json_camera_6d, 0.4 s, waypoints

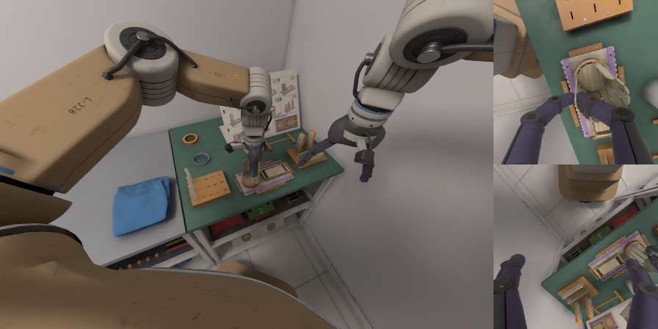R 211 12 406, 0 64 77, -95 -24 21, 126, tips 0 -74 146, 0 74 147. L 22 25 597, 1 66 75, -17 -74 65, 0, tips 0 7 145, 0 -7 146. Base. Head 19 50. Camera 588, 0 -64 -77
{"right": {"position": [0.211, 0.012, 0.406], "rotation": [-0.321, 0.726, -0.608, -0.947, -0.244, 0.208], "gripper": 0.126, "thumb": [0.000, -0.074, 0.146], "index": [0.000, 0.074, 0.147]}, "left": {"position": [0.022, 0.025, 0.597], "rotation": [-0.985, 0.135, -0.105, -0.170, -0.742, 0.649], "gripper": 0.000, "thumb": [0.000, 0.007, 0.145], "index": [0.000, -0.007, 0.146]}, "base": [0.000, 0.000, 0.000], "head": [0.326, 0.872]}

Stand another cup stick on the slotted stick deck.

{"right": {"position": [0.211, 0.012, 0.406], "rotation": [-0.321, 0.727, -0.608, -0.947, -0.244, 0.209], "gripper": 0.126, "thumb": [0.000, -0.074, 0.146], "index": [0.000, 0.074, 0.147]}, "left": {"position": [0.020, 0.018, 0.588], "rotation": [-0.985, 0.135, -0.111, -0.174, -0.741, 0.648], "gripper": 0.013, "thumb": [0.000, 0.015, 0.145], "index": [0.000, -0.015, 0.146]}, "base": [0.000, 0.000, 0.000], "head": [0.328, 0.873]}
